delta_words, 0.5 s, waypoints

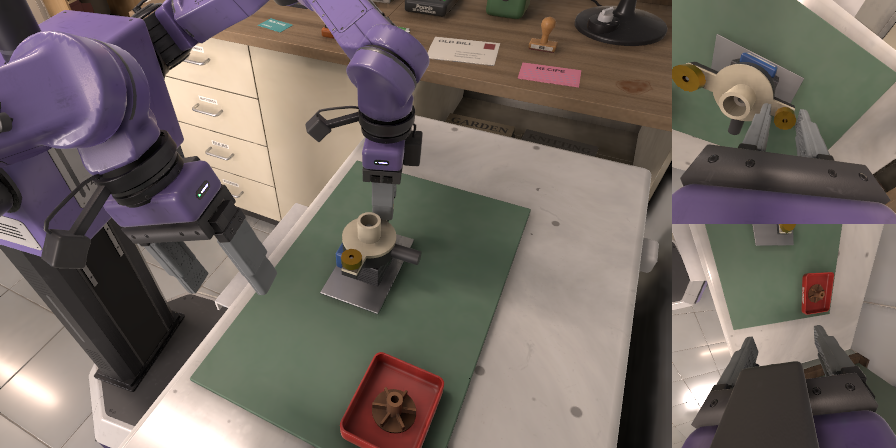R -129 375 302, 33 94 -10, 89 -34 -31, 80. L 44 485 520, 0 100 0, 18 0 98, 36. Camera 582, -4 71 70, 100 5 0

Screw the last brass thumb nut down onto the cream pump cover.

R right 0 L away 1 ccw 68
